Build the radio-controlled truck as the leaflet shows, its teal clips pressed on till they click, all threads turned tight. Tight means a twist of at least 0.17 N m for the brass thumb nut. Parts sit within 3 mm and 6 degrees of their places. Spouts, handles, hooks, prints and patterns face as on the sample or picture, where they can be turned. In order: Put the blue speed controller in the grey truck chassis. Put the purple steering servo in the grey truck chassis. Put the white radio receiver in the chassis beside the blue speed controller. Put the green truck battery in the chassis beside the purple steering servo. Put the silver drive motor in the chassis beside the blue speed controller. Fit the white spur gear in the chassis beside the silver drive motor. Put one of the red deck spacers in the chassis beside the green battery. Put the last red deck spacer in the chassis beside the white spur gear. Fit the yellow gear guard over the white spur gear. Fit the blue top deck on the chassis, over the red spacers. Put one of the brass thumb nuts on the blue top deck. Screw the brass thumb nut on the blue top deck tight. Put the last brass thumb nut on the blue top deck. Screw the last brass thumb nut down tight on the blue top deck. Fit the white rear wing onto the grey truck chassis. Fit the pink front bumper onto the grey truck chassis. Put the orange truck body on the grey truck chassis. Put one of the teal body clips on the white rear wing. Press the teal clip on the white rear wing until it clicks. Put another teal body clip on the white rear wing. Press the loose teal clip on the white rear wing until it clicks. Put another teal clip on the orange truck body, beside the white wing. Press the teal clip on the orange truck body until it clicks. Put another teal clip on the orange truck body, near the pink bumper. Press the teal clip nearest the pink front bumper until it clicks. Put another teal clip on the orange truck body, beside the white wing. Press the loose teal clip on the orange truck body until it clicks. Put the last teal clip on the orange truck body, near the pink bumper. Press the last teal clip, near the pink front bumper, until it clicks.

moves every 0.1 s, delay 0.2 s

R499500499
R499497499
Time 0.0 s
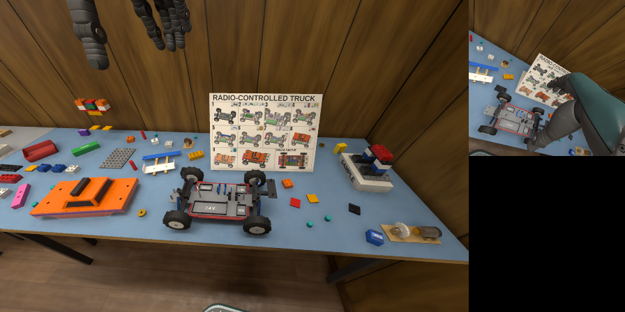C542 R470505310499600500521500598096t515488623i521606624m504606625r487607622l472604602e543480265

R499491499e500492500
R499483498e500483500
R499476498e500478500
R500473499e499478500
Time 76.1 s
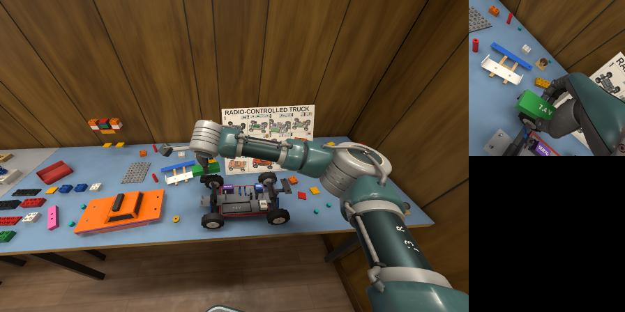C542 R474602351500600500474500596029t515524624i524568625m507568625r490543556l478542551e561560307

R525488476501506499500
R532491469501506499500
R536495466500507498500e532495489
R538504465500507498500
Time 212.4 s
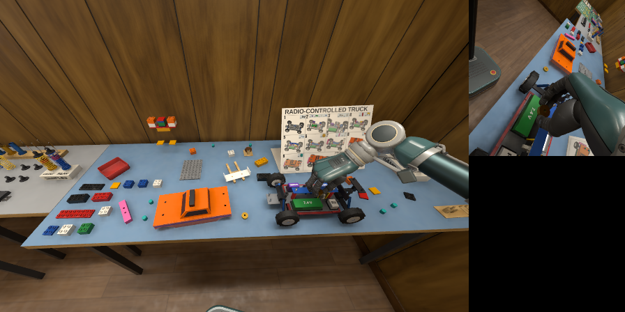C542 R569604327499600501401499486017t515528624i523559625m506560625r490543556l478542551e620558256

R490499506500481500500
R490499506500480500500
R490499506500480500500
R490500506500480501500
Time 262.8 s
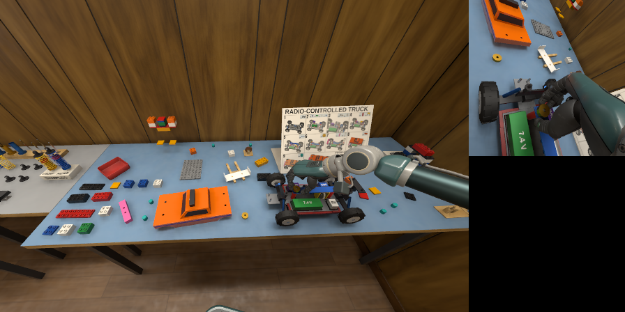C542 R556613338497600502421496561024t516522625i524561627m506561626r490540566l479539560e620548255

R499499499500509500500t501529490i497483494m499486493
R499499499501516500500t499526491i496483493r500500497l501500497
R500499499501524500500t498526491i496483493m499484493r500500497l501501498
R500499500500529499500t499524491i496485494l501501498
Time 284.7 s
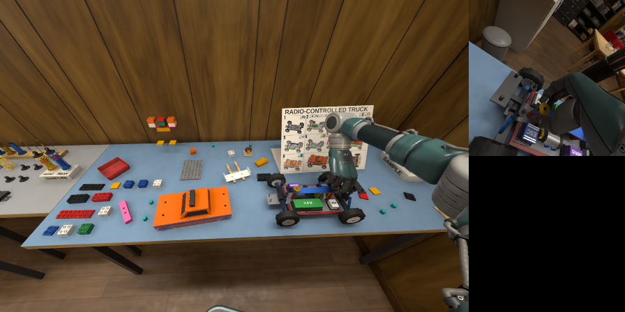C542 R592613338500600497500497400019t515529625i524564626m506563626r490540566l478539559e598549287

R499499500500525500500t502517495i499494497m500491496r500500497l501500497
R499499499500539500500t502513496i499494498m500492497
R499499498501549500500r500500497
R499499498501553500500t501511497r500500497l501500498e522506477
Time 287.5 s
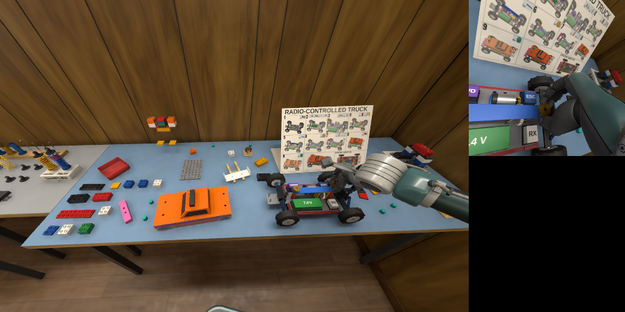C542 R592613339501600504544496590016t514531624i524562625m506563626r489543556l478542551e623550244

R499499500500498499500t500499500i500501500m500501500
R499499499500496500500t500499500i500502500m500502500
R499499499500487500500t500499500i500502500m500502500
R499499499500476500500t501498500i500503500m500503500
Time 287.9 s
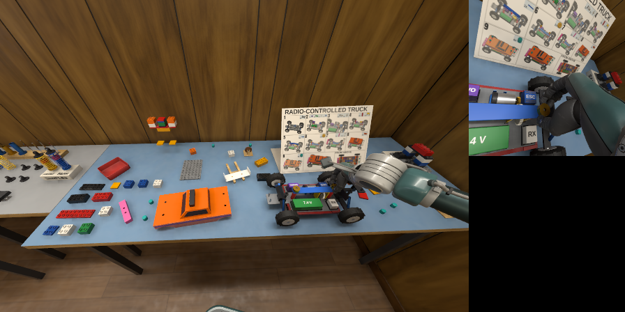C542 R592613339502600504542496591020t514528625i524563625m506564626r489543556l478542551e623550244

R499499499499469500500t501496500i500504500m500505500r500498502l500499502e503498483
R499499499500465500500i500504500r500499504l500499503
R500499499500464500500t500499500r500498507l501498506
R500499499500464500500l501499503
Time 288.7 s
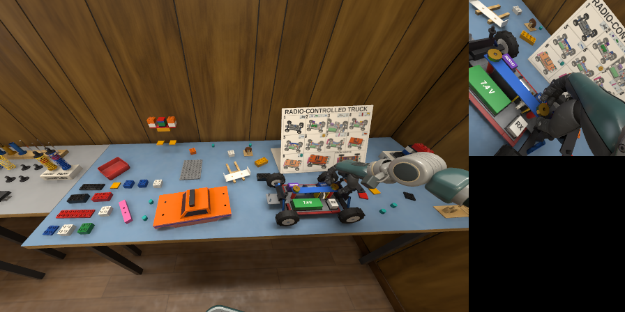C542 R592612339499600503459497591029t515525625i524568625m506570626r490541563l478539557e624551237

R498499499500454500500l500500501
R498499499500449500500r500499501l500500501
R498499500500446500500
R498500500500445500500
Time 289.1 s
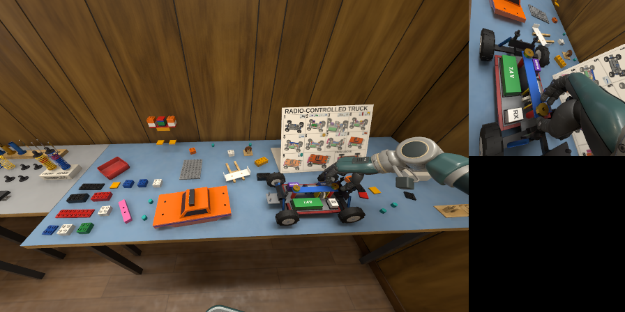C542 R592611339498600502414497550029t515525625i524568625m506570626r490541565l479539559e623555246

R498500500500444500500e473500556
R499500499500444499500
R499499500500445499500e467494550
R499500499500445498500
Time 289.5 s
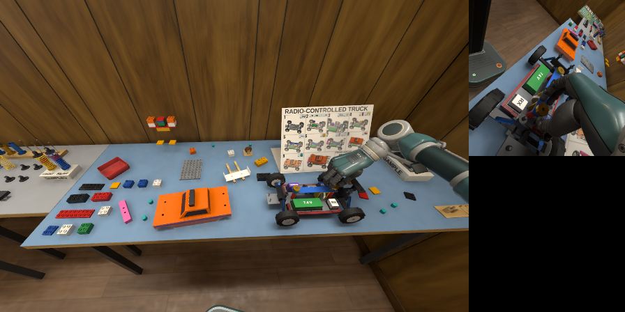C542 R591612339496600500403496474029t515525625i524568625m506570626r490540566l478539559e615558266

R499500500500445498500e471492535
R499501499500444498500
R499500499500449498500e479478521
R499499499500458498500e485477513
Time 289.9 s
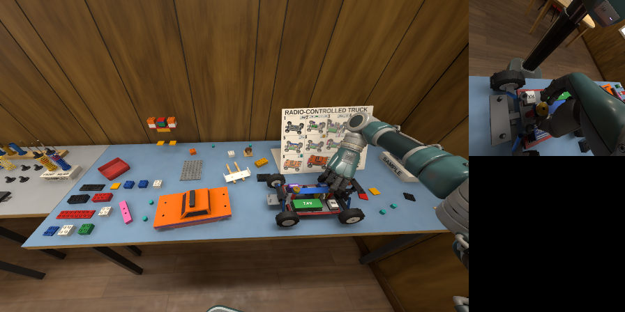C542 R591613339497600498450497414029t515525625i524568625m506570626r490540566l479539559e603556282

R500499498500472498500
R500500499499486499500
R500500499
hold
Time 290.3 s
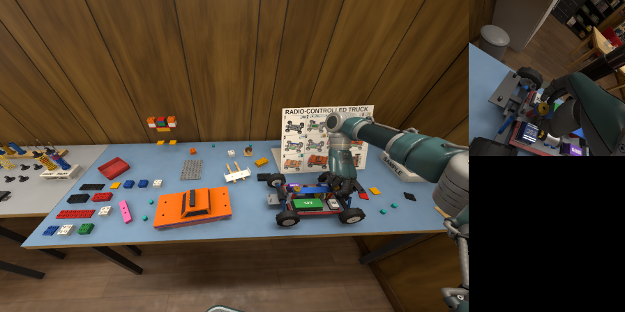C542 R591613339500600498500498400029t515525625i524568625m506570626r490540566l478539559e598548287

hold
R499499499501501500500t500506500i499496501m500494500
hold
R499499499500502500500t500506500i500495500m500494499
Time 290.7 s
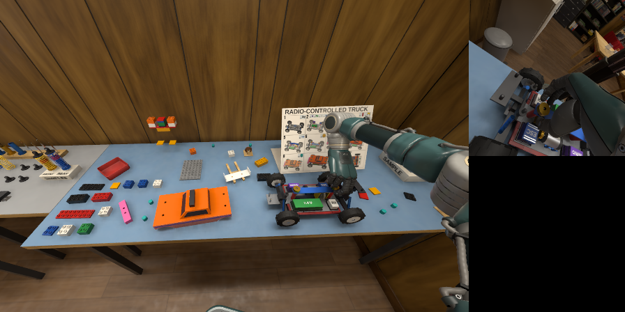C542 R591613339500600497501497400029t515525625i524568625m506569626r490540566l478539559e597548288

Rt500505499i500493499m500496499
R499500499500502500500t501503499i500497499
R499500499500504500500t501509497i499495498m500494498r500500498l500500498
R499499499500513500500t502515495i498492497m500492496r500500497l501500497
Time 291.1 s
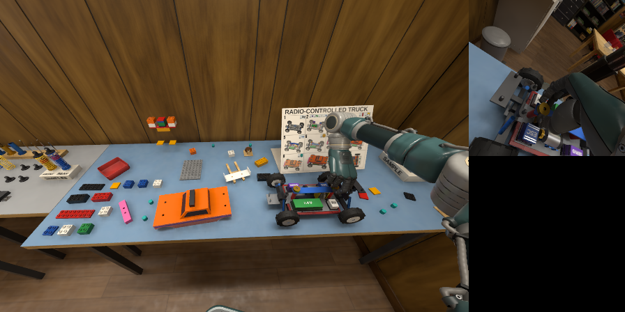C542 R591613339500600497499497400019t515530625i524564626m506564626r490540566l478539559e597548288

R499499499500525499500t502512496i499494498m500494497
R499499499501539499500t502511497r500500497l501501497e508507494
R499499499501549500500r500500497
R499499499501553501500t501512497i498493498m499494498l501501498e521506478
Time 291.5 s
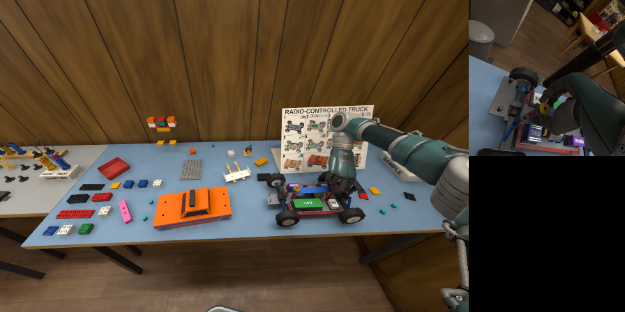C542 R592613339500600497474497403017t515532624i524563625m507563625r490540563l479539557e598550287

R499499498500554501500r500501497l500500498
R499499498500555500500t501511497l500500498e529500464
R498499498500555500500i499493498r500501497l500500498
R498499498500555500500
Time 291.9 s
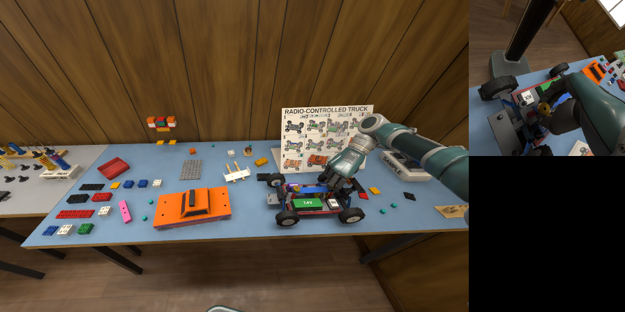C542 R592613339497600499415497448017t515532624i524564625m506563625r490540560l479540554e606552278

R498499499500555500500r500501498l500501498e525497449
R498499499500555500500t502513496
R498499499501554500500t502514496i499493498m500494498r500501499
R498499499501548501500t502512497i499494499m500496499r500501499l500501499e511494461
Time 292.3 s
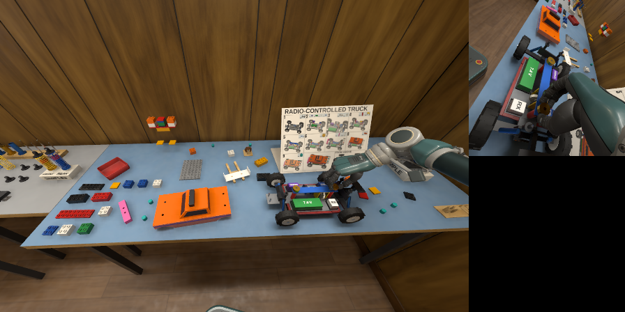C542 R592613339498600501403498524017t515531624i524563625m506563625r490541557l478541552e618551259

R498499499501543500500t502513496i499493498m500495498
R498500500500539500500t502515495i498492498m500493497r500501499e503488480
R498500500500536500500t502517494
R498500500500534500500
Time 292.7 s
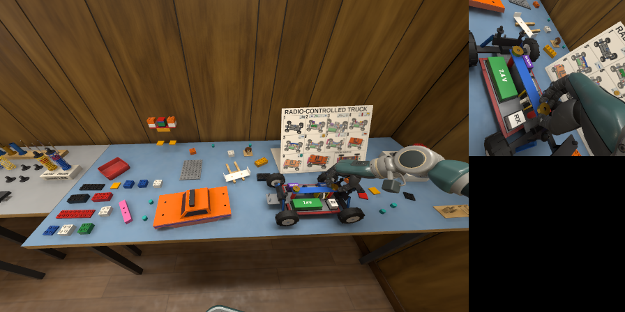C542 R592613339499600503439497579016t514531624i524562625m506563625r490542556l478542551e623548242

R498500500500533500500t503517495e502503492
R498500500500533499500e502511497
R499500500500535499500e501516503
R499499500500537499500e500513508
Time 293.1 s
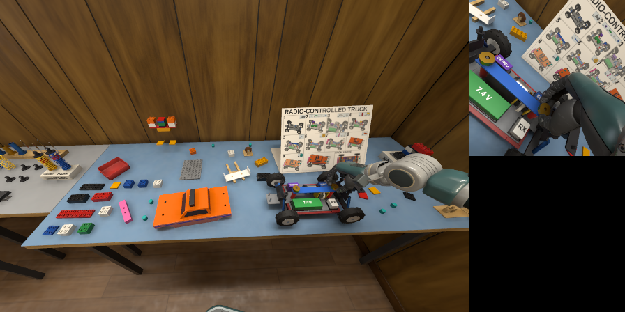C542 R592613339499600504483496598016t513531624i523562625m506563625r490543556l478542550e624545238

R499499500500536500500
R499499501500532499500
R499499501500522499500
hold
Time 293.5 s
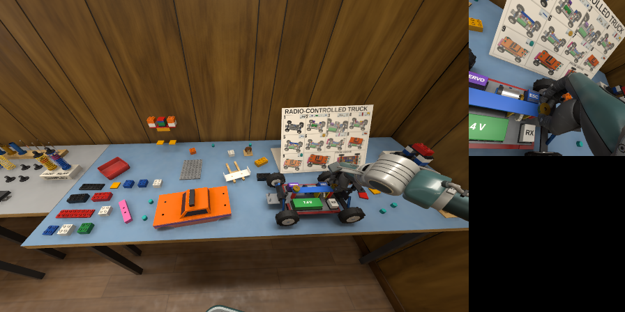C542 R591613339500600504532496595016t514532624i524563626m506563625r490543556l478542550e624550241

R500499500
hold
Rt504514496m500494498
Rt501506498i500497499m500497499
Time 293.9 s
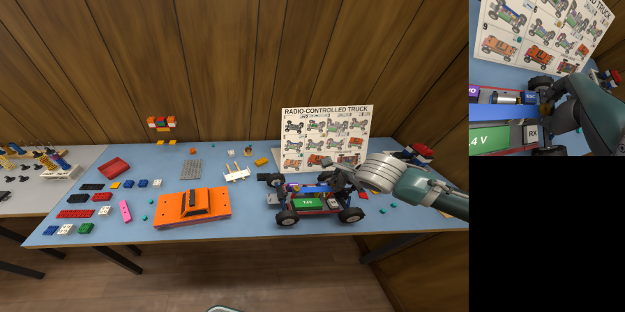C542 R591613339502600504544496590016t514532624i524563626m506563625r490543556l478542550e623550244

R500499500500499500500t499500500i500501500m500501500
Rt499499500
R499499500500498500500t500499500i500502500m500502500
R499499499500489499500t500499500i500503500m500503500
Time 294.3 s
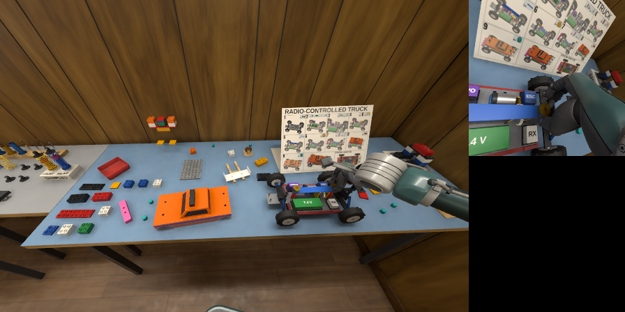C542 R592613339501600504543496590019t514530624i524563626m506563625r490543556l478542550e623550244

R499499499500478499500t500496500i500505500m500505500r500500501
R499499498500470500500t501496500r500499502l500499501
R499499498500466501500r500498506l501498505e502499485
R500499499500464500500t501499500r500499504l501497505
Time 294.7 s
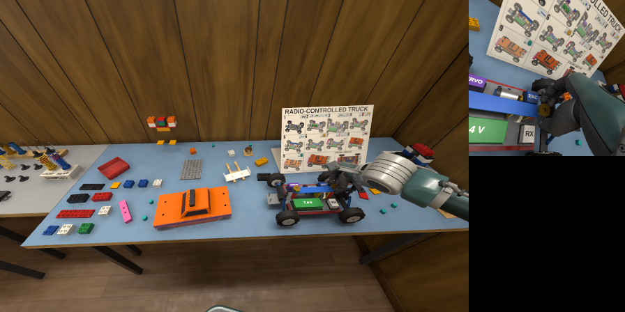C542 R592613339502600504524496597026t514527625i524567626m506567625r490543556l478542550e624550241

R499498500500464500500r500499506l501499506
R500499500500465500500m501500500r500499505
R499498500501465500500l500500503
R499498499501462500500e499512512
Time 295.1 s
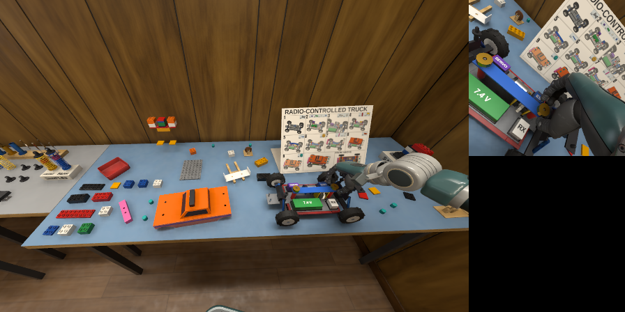C542 R592613339499600503474497596029t515525625i524569626m506569625r490541562l479539557e625550237

R498498499500458500500r500500501l500500502e498518519
R498499499500455500500
R498499500500451500500
R498498500500447500500
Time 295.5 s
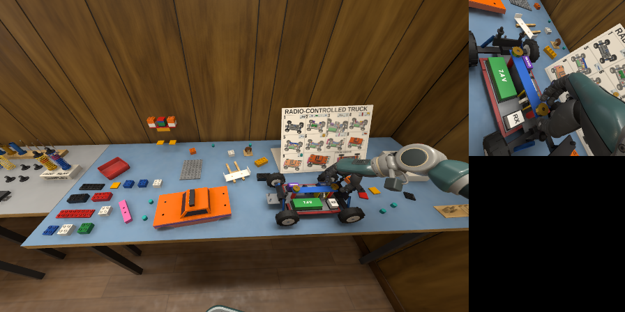C542 R592612339498600502427497568029t515525625i524569626m507569625r490540566l479539559e624554242

R498499499500445500500
R499500499500445500500e475504554
R499501500500445499500e471496552
R499500500500445499500
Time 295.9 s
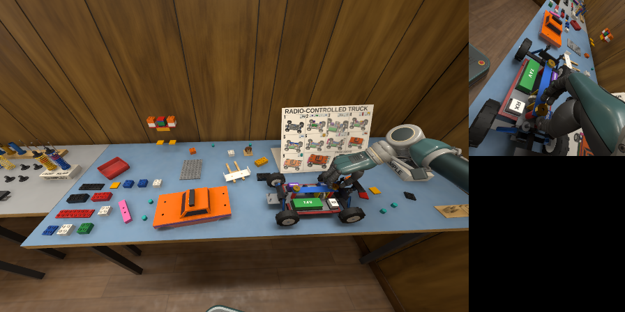C542 R591612339496600501400496500029t515525625i524569626m507569625r490540566l479539560e618558259

R499500500500446498500e468495543
R499500499500446498500
R499500499500445498500
R499501499500448498500
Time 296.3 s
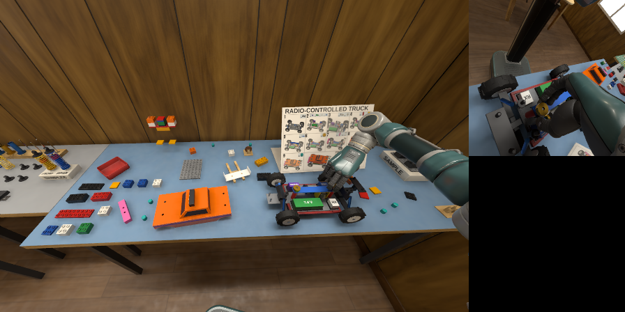C542 R591612339497600499429497430029t515525625i524569626m507569625r490540566l479539560e606556278

R499500499500457498500e483477517
R500500498499469499500
R500499499500483499500
hold
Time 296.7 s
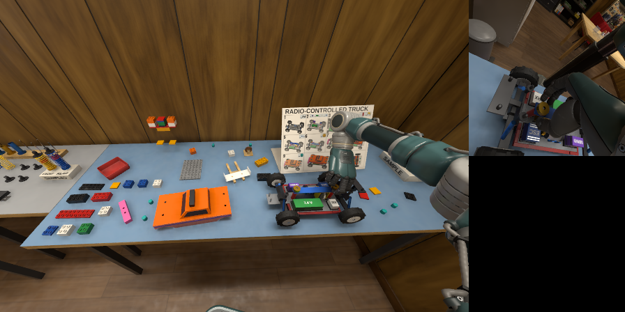C542 R591613339499600497488497401029t515525625i524569626m507569625r490540566l479539560e598551286

hold
hold
R499499499500501500500t500505500i500495500m500496500
R499499499500502500500t500506500i500494500m500495500
Ri500494500m500495500
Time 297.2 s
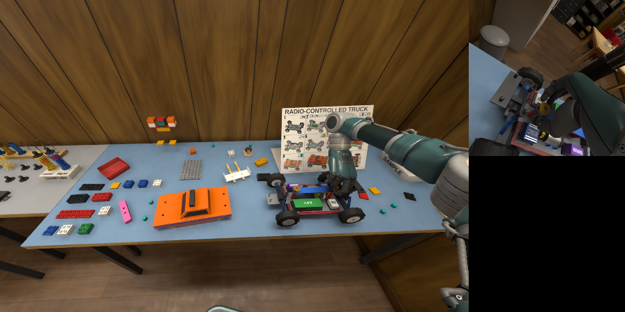C542 R591613339500600497498497400029t515525625i524569626m507569625r490540566l479539560e597549287

R499500499500502500500t500505500i500494500m500495500
Rt500501500i500498500m500499500
R498500499500503500500t501507497i499496498m499497498r500500499l500500499
R499500499500513500500t502514495i499493497m499494497r500500497l501500497e499500502
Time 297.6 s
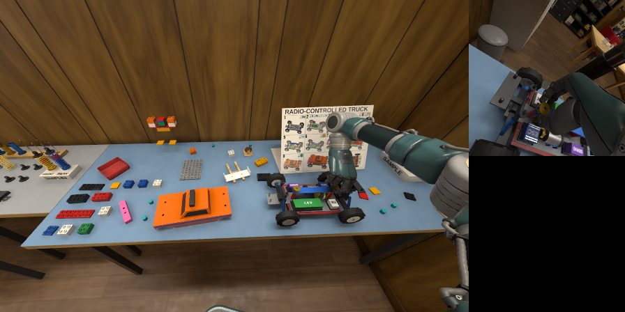C542 R592613339500600497495497400020t515530625i524563626m507565626r490540566l479539560e597549287

R499499499500525500500t502515495m499493497
R499499499500538499500t501511497i499494498m500495498r500500497
R499499498500548500500r500500497l501500498
R499499498501553500500l500500498e523507477
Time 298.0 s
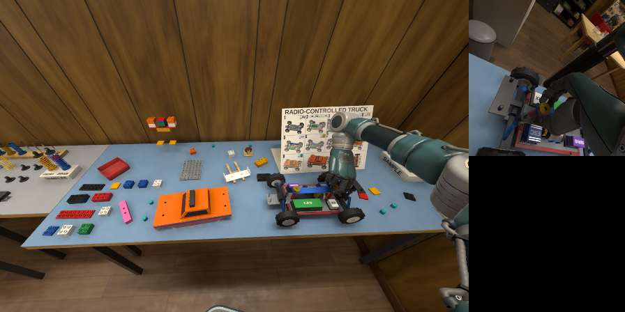C542 R592613339499600497477497403017t515531624i524563625m506564625r491540563l479539557e598550287

R499499498501554500500r500500497l500500498
R498499498500554500500r499500497l500500498e529501462
R498499499500554501500
R498499499500554500500r500501498l500501498e527496452
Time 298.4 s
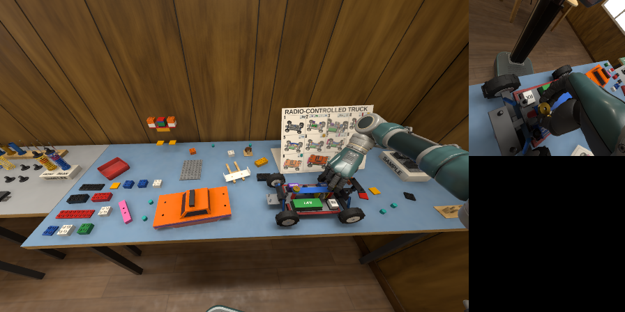C542 R592613339498600499418498442017t514531624i524562625m506564625r491540560l479539555e607552277

R498499499500555500500
R498499499501555500500
R498499499501553500500t502511497i499495499r499501499l500501498e516495452
R498499500501548500500
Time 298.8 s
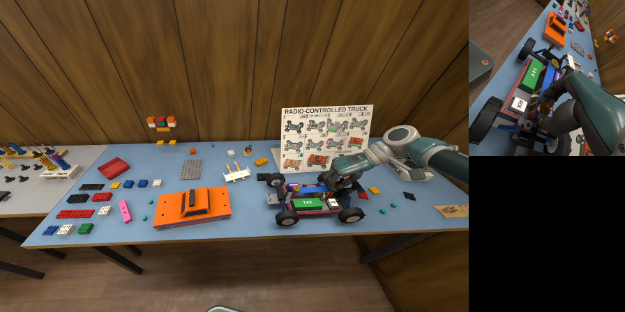C542 R592613339498600500401497516017t514531624i524562625m506564625r490541558l479540553e618550258

R498499500501543500500t503512497r499501499e506489471
R499499500501539500500t502511497r500501499
R499499500500535501500r500502499
R498500500500533501500t502512497
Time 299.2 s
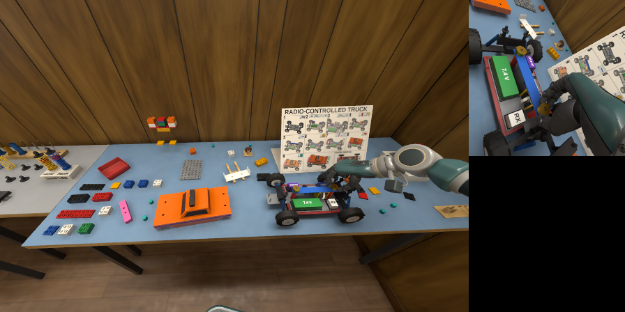C542 R592613339499600503435497576017t514531624i524562625m506564625r490541557l478541551e623548242

R498500500500532500500t502511497e501501495
R498499500500534500500t502513496i499494498m500495498e501510499
R499500500500537500500t503515496m500494498e501515503
R499499500500538499500t503516495i498493498m500493498e500516509
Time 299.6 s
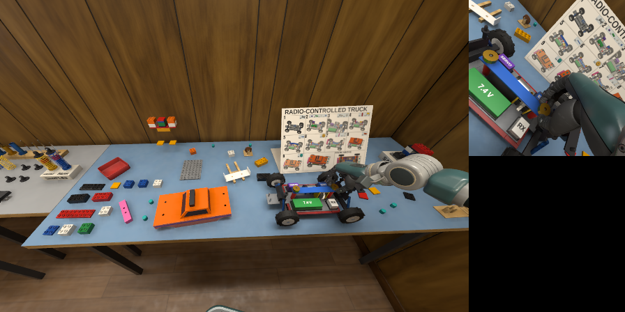C542 R592613339499600504477496597017t514531624i524562625m506564625r490543556l478541551e624546238

R499499500500535499500
R499499500500531499500
R500499500500521499500t504516495m499493497
R500499500
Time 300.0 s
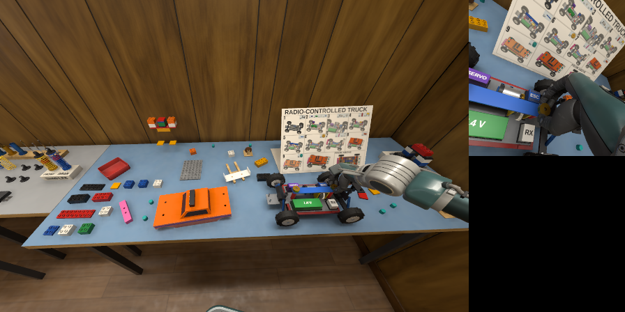C542 R591614339501600504527496596017t514531624i523561625m507564625r490543556l478541551e624551241

R500499500500502500500
hold
hold
Rt502513496i499494498m500495498
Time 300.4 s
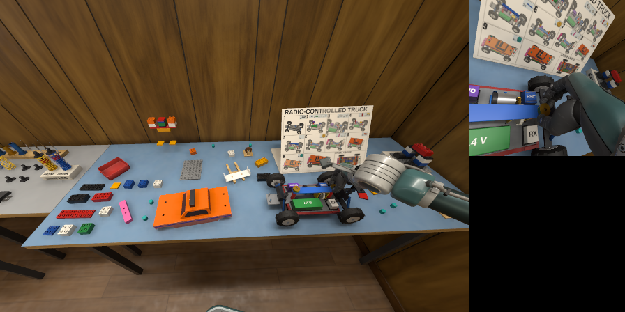C542 R591614339502600504544496590017t515531624i523561625m506563625r490543556l478541551e623551244

R500499500499499500500t501505499i500498499m500498499
Rt500499500i500501500m500501500
R500499499500497499500t500499500
R499499499500487499500t500499500i500502500m500502500
